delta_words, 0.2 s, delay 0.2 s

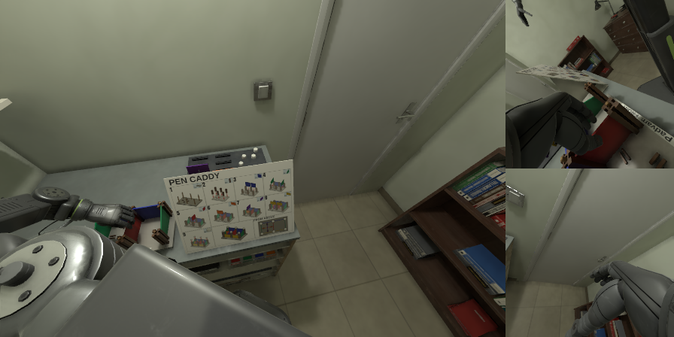R 429 114 255, 0 100 0, 39 0 92, 81, tips 13 -10 103, 18 89 104, 3 90 105, -11 90 102, -24 88 86. L -442 572 237, 12 99 7, -99 12 -3, 19, tips 13 -23 105, 19 -55 106, 4 -53 105, -10 -51 102, -23 -53 91. Base. Head 23 49. Camera 677, 0 75 66, 100 0 0

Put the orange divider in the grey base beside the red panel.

R near 1 tipaway 0 L right 7 up 45 away 13 tipnear 1 ccw 9 open 1t500500500i499500499m500497501r500495500l500495500 B500500500
